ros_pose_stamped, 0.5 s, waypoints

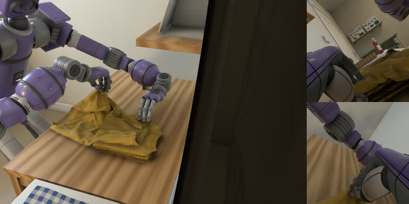R 418 70 132, 1 35 -94, 23 91 34, 0, tips 15 39 125, 22 49 125, 5 48 126, -12 47 122. L 619 39 54, 4 -68 -73, -5 73 -68, 30, tips 15 -24 124, 21 -69 126, 4 -69 126, -12 -70 122. Base. Camera 955 -708 592, -32 81 -49, 92 38 3
right_pose: {position: {x: 0.4177, y: 0.0695, z: 0.1319}, orientation: {x: -0.117, y: -0.977, z: -0.176, w: 0.017}}
right_gripper: {position: 0.0000}
right_thumb: {thumb_x: 0.0150, thumb_y: 0.0393, thumb_z: 0.1248}
right_index: {index_x: 0.0218, index_y: 0.0490, index_z: 0.1253}
right_middle: {middle_x: 0.0054, middle_y: 0.0483, middle_z: 0.1261}
right_ring: {ring_x: -0.0122, ring_y: 0.0473, ring_z: 0.1215}
left_pose: {position: {x: 0.6191, y: 0.0393, z: 0.0539}, orientation: {x: -0.030, y: 0.930, z: -0.365, w: 0.011}}
left_gripper: {position: 0.0299}
left_thumb: {thumb_x: 0.0148, thumb_y: -0.0244, thumb_z: 0.1244}
left_index: {index_x: 0.0212, index_y: -0.0694, index_z: 0.1255}
left_middle: {middle_x: 0.0039, middle_y: -0.0691, middle_z: 0.1256}
left_ring: {ring_x: -0.0125, ring_y: -0.0697, ring_z: 0.1218}
base: {forward: 0.0000, left: 0.0000, turn_left: 0.000}

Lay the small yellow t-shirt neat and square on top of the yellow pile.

right_pose: {position: {x: 0.4177, y: 0.0695, z: 0.1320}, orientation: {x: -0.117, y: -0.977, z: -0.176, w: 0.017}}
right_thumb: {thumb_x: 0.0201, thumb_y: 0.0783, thumb_z: 0.1038}
right_index: {index_x: 0.0178, index_y: 0.0266, index_z: 0.1137}
right_middle: {middle_x: 0.0049, middle_y: 0.0351, middle_z: 0.1185}
right_ring: {ring_x: -0.0122, ring_y: 0.0477, ring_z: 0.1215}
left_pose: {position: {x: 0.6194, y: 0.0430, z: 0.0585}, orientation: {x: -0.030, y: 0.930, z: -0.365, w: 0.011}}
left_gripper: {position: 0.0109}
left_thumb: {thumb_x: 0.0149, thumb_y: -0.0335, thumb_z: 0.1245}
left_index: {index_x: 0.0212, index_y: -0.0587, index_z: 0.1256}
left_middle: {middle_x: 0.0039, middle_y: -0.0575, middle_z: 0.1257}
left_ring: {ring_x: -0.0125, ring_y: -0.0585, ring_z: 0.1218}
